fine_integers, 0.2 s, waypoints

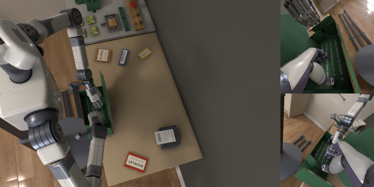R 239 -88 901, 1 8 -100, 3 100 8, 27, tips 15 26 125, 21 68 125, 4 68 125, -12 68 121, -27 70 109. L 276 73 796, 0 -1 -100, -22 97 -1, 69, tips 14 -5 124, 21 -88 125, 4 -88 125, -12 -89 121, -27 -91 109. Base. Camera 258 -514 2268, 20 34 -92, 94 -35 8
23930,-8824,90099,504,31337,1199,2686,1497,2581,12472,2098,6755,12526,410,6779,12495,-1244,6825,12122,-2713,7009,10911,27618,7337,79649,3551,-31204,170,6855,1422,-474,12353,2115,-8821,12532,405,-8836,12458,-1202,-8941,12105,-2749,-9052,10877,0,0,0

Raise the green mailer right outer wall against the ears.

24195,-10414,90099,487,31287,1358,9534,1492,-1182,12330,2102,10309,12561,406,10008,12624,-1250,10478,12158,-2761,10097,10411,27633,7800,78683,3458,-31210,486,6579,1474,-675,12406,2115,-8721,12560,397,-8801,12489,-1203,-8944,12101,-2741,-9055,10892,-6,-24,3
